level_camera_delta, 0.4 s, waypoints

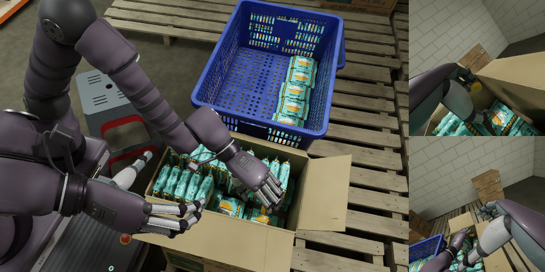R -60 490 253, 58 53 62, 71 4 -70, 114, tips 15 -24 137, 21 109 141, 4 109 141, -13 110 136, -28 111 118. L 130 761 323, 32 91 -27, -65 41 63, 60, tips 15 -5 139, 21 -81 141, 4 -80 141, -12 -80 136, -27 -83 121. Camera 1538, 0 82 58, 100 0 0

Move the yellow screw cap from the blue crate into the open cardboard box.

R500500500500500500500 L500500500500500500505t500500500i500485500m500504501r500500500l500500499
